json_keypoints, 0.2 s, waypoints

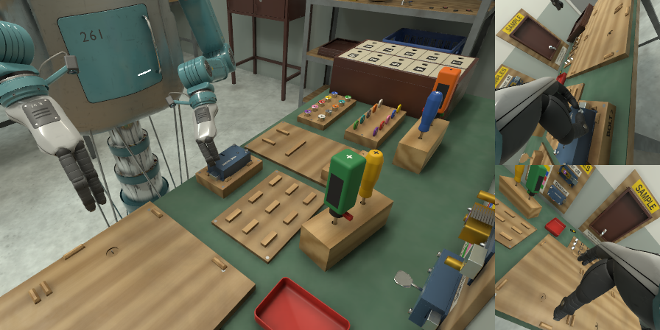R 424 -209 1005, 0 0 -100, 100 0 0, 96, tips 15 -12 123, 21 106 124, 4 106 125. L 369 76 861, 21 8 -97, -82 56 -13, 4, tips 17 -33 106, 18 -61 108, 6 -43 73. Base. Camera 884 -252 1317, -60 51 -61, 67 75 -3
{"right": {"points": [423.9, -209.1, 1124.9, 365.6, -208.9, 1005.0, 481.6, -209.0, 1004.7], "thumb": [15.0, -12.0, 123.1], "index": [21.2, 105.6, 124.3], "middle": [4.0, 106.3, 125.3]}, "left": {"points": [343.8, 66.5, 977.6, 359.5, 82.9, 859.2, 379.3, 69.2, 862.4], "thumb": [17.4, -32.8, 106.2], "index": [18.0, -60.9, 107.8], "middle": [6.5, -43.2, 73.2]}, "base": [0.0, 0.0, 0.000]}

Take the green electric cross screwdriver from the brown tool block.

{"right": {"points": [423.8, -209.3, 1124.8, 365.6, -209.2, 1004.9, 481.6, -209.3, 1004.6]}, "left": {"index": [17.8, -60.8, 107.8], "middle": [6.4, -43.3, 73.8]}, "base": [0.1, 0.1, 0.000]}
